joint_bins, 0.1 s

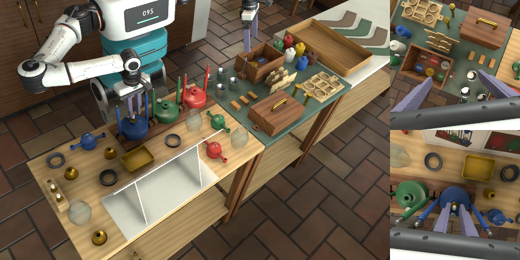R joints 85 55 -87 131 -93 91 76, 337 -197 121, 0 0 -100, 0 -100 0, 24. L joints 113 96 -92 128 -93 101 -120, 345 443 229, 22 13 -97, 50 -87 0, 128. Torso joints 378. Base. Camera 1107 -633 1059, -45 47 -76, 63 77 10

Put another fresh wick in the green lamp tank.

129 127 130 116 130 130 118 47 128 128 128 128 128 128 128 255 128 128 128 128
